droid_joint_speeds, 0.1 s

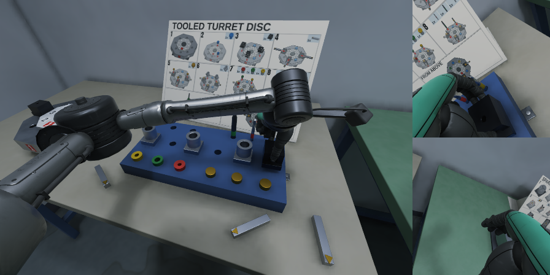R joints 140 87 -80 118 85 -112 48, 374 -401 306, 0 1 -100, 90 -43 -1, 96, tips 15 -12 123, 21 106 124, 4 106 125, -13 107 122, -28 104 102. L joints 90 21 -78 104 47 -93 77, 516 -33 59, 0 1 -100, -100 1 0, 46, tips 15 -15 125, 24 -76 125, 6 -76 125, -10 -40 61, -21 -39 55. Torso joints 216. Base. Head 17 32. Camera 157 26 380, 72 25 -65, 29 -96 -5

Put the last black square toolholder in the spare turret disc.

[-0.01, -0.01, -0.01, -0.01, -0.01, 0.01, 0.00, 0.00, 0.000, 0.000, 0.000, 0.000, 0.000, 0.000, 0.000, 0.000, 0.000, 0.000, 0.000, 0.000, 0.000, 0.000, 0.000, 0.17, -0.06, 0.21, -0.08, 0.19, -0.18, -0.13, 0.68, 0.000, 0.000, 0.000, 0.000, 0.000, 0.000, 0.000, 0.000, 0.000, 0.001, -0.004, -0.015, 0.000, 0.000, 0.000, 0.001, 0.000, 0.000, 0.00, 0.00, 0.00]
